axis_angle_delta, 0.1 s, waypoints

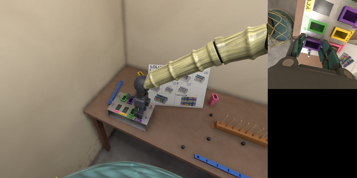R 568 162 125, 0 1 -100, 100 -5 0, 54. Base. Camera 126 30 779, 66 26 -71, 37 -93 0

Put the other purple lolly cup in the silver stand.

position: 0.0 0.0 -2.3; rotation: -0.33 -0.91 0.24 0.2; gripper: 4.5
base: 0.0 0.0 0.0
